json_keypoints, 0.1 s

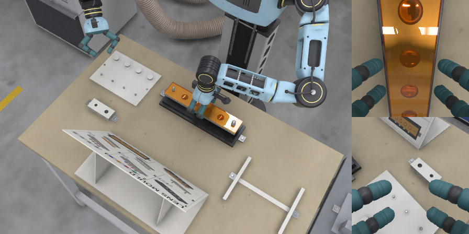R 490 -278 173, 48 57 -67, 77 -64 0, 37, tips 19 -26 111, 19 26 111, -19 26 111, -19 -26 111. L 395 90 72, 0 -1 -100, 100 5 0, 60, tips 19 38 121, 19 -38 121, -19 -38 121, -19 38 121. Base. Camera 992 407 1201, -39 -29 -87, -60 80 1
{"right": {"points": [432.9, -346.4, 252.9, 468.5, -259.7, 172.8, 512.0, -296.2, 172.7], "thumb": [18.6, -26.4, 110.7], "index": [18.6, 26.5, 110.8], "middle": [-18.6, 26.5, 110.8], "ring": [-18.6, -26.4, 110.8]}, "left": {"points": [394.8, 90.8, 191.7, 434.8, 92.1, 71.6, 354.6, 88.0, 71.7], "thumb": [18.6, 38.2, 121.0], "index": [18.6, -38.3, 121.3], "middle": [-18.6, -38.4, 121.0], "ring": [-18.6, 38.0, 121.5]}, "base": [0.0, 0.0, 0.000]}

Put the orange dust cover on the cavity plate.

{"right": {"points": [432.8, -346.5, 252.9, 468.5, -259.8, 172.7, 512.0, -296.3, 172.7], "thumb": [18.6, -26.9, 110.8], "index": [18.6, 26.2, 110.4], "middle": [-18.6, 26.7, 110.7], "ring": [-18.6, -26.1, 110.4]}, "left": {"points": [391.7, 96.3, 219.3, 431.7, 97.5, 99.3, 351.7, 93.5, 99.3], "thumb": [18.6, 37.9, 121.0], "index": [18.6, -38.9, 121.6], "middle": [-18.6, -37.9, 120.9], "ring": [-18.6, 38.3, 121.5]}, "base": [-0.1, -0.1, 0.000]}
